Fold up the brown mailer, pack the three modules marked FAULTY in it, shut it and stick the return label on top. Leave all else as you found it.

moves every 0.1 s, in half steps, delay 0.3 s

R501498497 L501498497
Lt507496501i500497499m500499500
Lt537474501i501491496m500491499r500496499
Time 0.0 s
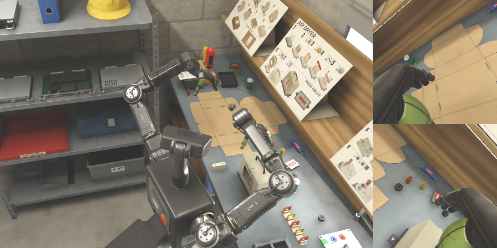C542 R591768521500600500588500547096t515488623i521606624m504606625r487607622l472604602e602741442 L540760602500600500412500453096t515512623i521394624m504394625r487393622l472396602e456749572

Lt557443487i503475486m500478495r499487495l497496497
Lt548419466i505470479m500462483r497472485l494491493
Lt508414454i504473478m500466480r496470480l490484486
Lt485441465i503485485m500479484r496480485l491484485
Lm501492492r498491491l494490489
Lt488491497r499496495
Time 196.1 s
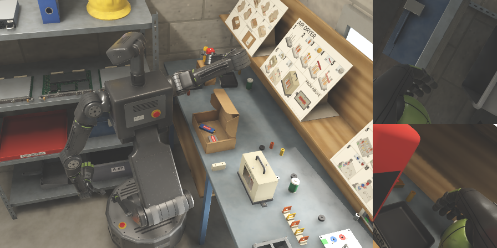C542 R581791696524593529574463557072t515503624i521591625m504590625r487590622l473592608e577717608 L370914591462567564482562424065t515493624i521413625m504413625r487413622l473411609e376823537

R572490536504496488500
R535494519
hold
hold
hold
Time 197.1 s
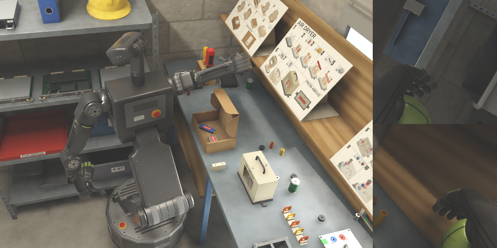C542 R608791706534585540561448560072t515503624i521591625m504590625r487590622l473592608e579721608 L370914591462567564481562424065t515493624i521413625m504413625r487413622l473411609e377823537

R484500585493494492500
R475498583491492493500 L497500499
R472500582492490495500
R470504583492490495500
R470508583492488495500
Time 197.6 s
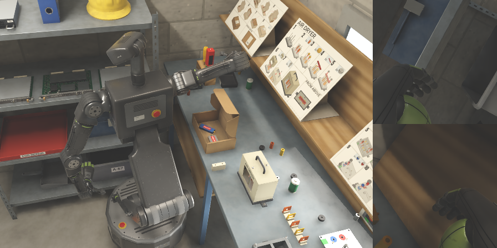C542 R612792726538585536555448566072t515503624i521590625m504590625r487590622l473592608e580729624 L370914592462567564481562424065t515493624i521413625m504413625r487413622l473411609e377823537

R472512580492484495500
R476516575492480495500
R479522567492476495500
R483526548490472495500
R487524528489470498500
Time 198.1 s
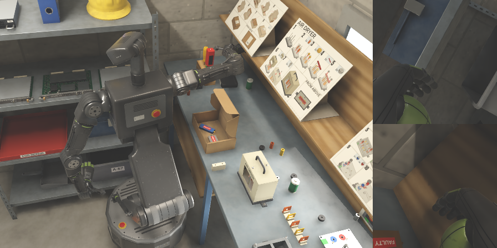C542 R605794749538587532544453576072t515503624i521590625m504590625r487590622l473592608e578746640 L370914591462567564481562424065t515493624i521413625m504413625r487413622l473411609e377823537

R489516506487470498500
R490514491485472499500
R491510480483474500500
R489510474480474499500
R487508471480474499500
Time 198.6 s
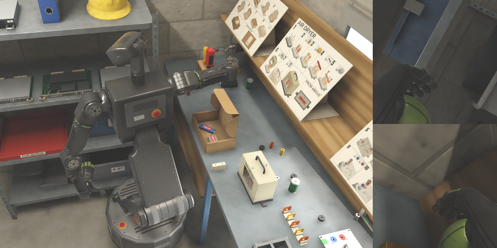C542 R600801759531590531522461590072t515503624i521590625m504590625r487590622l473592608e574758647 L370914591462567564481562424065t515493624i521413625m504413625r487413622l473411609e377823537

R487506471480476499500
R491502480487484498500
hold
hold
hold
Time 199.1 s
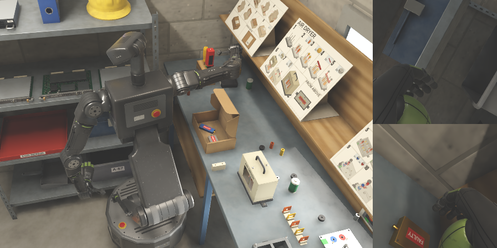C542 R598805752526594522499478597072t515503624i521590625m504590625r487590622l473592608e576754644 L370914591462567564481562424065t515493624i521413625m504413625r487413622l473411609e377823537

R499516503489500500500
R499534504478502499500
R500540506478502499500
R499534504480500499500
R496518501
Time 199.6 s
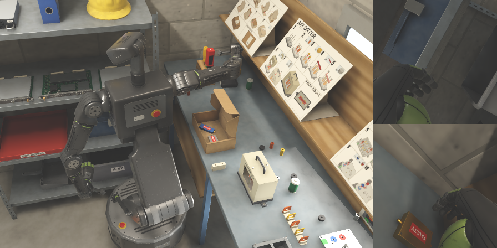C542 R598806751526595518496483598072t515503624i521590625m504590625r487590622l473592608e575756645 L370914591462567564481562424065t515493624i521413625m504413625r487413622l473411609e377823537

hold
hold
hold
hold
hold
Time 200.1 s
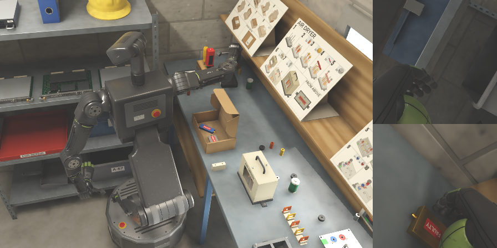C542 R598814752526597505496496600072t515503624i521590625m504590625r487590622l473592608e569764653 L370914591462567564482562424065t515493624i521413625m504413625r487413622l473411609e377823537

R499498498
hold
hold
hold
Rt500511500i500487500m500488500r500488500l500488501
hold
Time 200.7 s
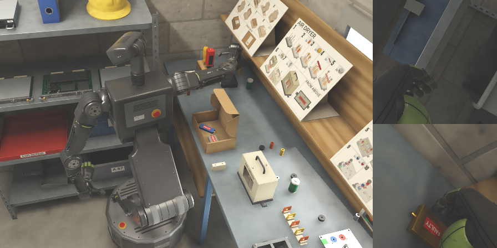C542 R598814751526596505496496600072t515503625i521590625m504590625r487590622l473592608e569764652 L370914591462567564481562424065t515493624i521413625m504413625r487413622l473411609e377823537

Rt500511500i500488500m500488500r500488500l499489500
Rt500510500i500490500m500489500r500490500l499491500
Rt500509500i500502500m500495500r500495500l500496500
Rt500502500i500499500m500500499r500496500l500497500
Rt501512498i500493499m500498499
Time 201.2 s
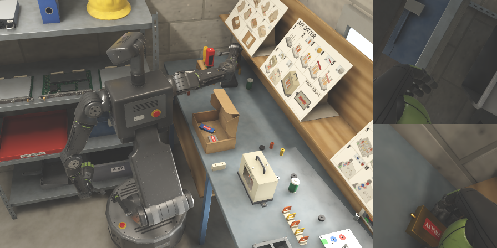C542 R598814752526596505496496600047t515515625i521577625m504577625r487577622l472578609e569764652 L370914591462567564482562424065t515493624i521413625m504413625r487413622l473411609e377823537

Rt501520495i499487498m500493498
Rt502524494i499486497m500492498
Rt502525494i499483497m500489498r500498500l500498500
Rr500496500l500496500
Rt501525494
Rr501496499
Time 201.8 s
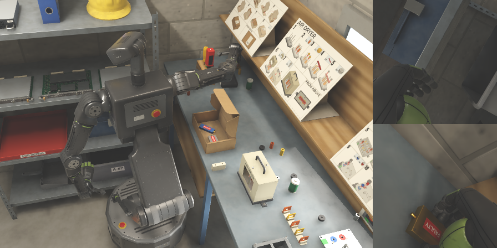C542 R598814752526596505496496600043t515518624i521576625m504576625r487571622l472574609e569764652 L370914591462567564481562424065t515493624i521413625m504413625r487413622l473411609e377823537

hold
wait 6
R498478494511508496500
R497460492526514495500
R497454497530514495500t499526493
R496458512530514500500
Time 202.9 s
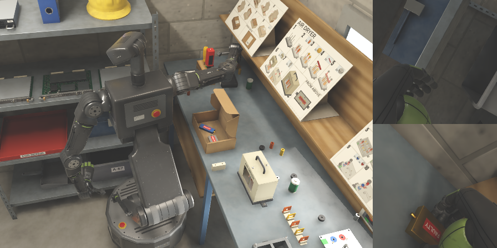C542 R598814752526596505496496600042t516518624i521575626m504575626r488570622l472570609e569764652 L370914591462567564481562424065t515493624i521413625m504413625r487413622l473411609e377823537

R503462537530516506500
R512470551527518509500
R515478531522522507500
R518478498518528504500
R519474470515530501500
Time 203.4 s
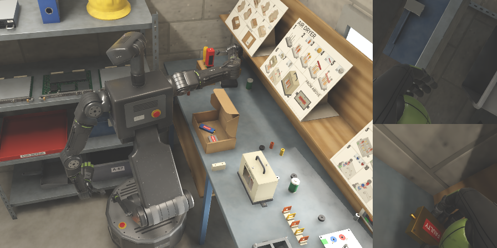C542 R599803755529592526510470595043t515517624i521574626m504575626r488570622l472570609e575756645 L370914591462567564481562424065t515493624i521413625m504413625r487413622l473411609e377823537

R517476452515532499500
R517478441515532499500
R521478433513532500500
R523480424515528501500
R525482415520522501500
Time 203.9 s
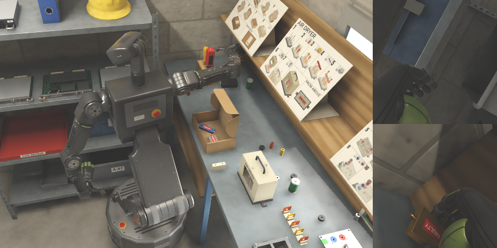C542 R604798754534588533534456583043t515517624i521574626m504575626r488570622l472570609e577751642 L370914591462567564481562424065t515493624i521413625m504413625r487413622l473411609e377823537

R525484410523508505500
R519492410522494509500
R498502411518490515500
R473508414513492519500
R449506423505502519500
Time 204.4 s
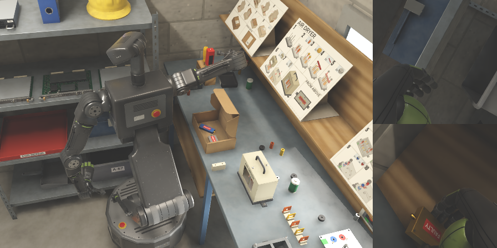C542 R611793732541582540550443565043t515517624i521574626m504575626r488570622l472570609e579731629 L370914591462567564482562424065t515493624i521413625m504413625r487413622l473411609e377823537

R434502435498512518500
R426496442491518516500
R421492446488520515500
R418488451485522516500e478458497
R417484453482522515500e478460504
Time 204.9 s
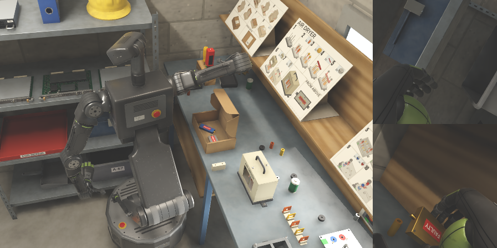C542 R602794710528583549558445560042t514517624i521574626m504574626r488570622l472570609e580722611 L370914591462567564481562424065t515493624i521413625m504413625r487413622l473411609e377823537

R414480456479522514500e481466507
R413478459479520514500e484474508
R412476462480518516500t502526494i500486497m501491497r499497499e484478510
R410474462478518516500
R411472464476516515500
